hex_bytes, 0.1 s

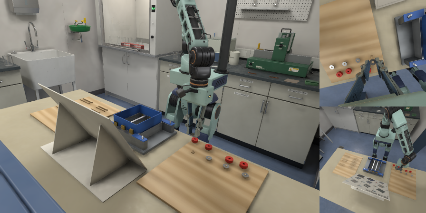R 144 408 719, 0 100 -1, -77 0 64, 22. Base. Camera 521, 1 40 92, 100 -3 0

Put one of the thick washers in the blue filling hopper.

85A905780800800800FFF800800800
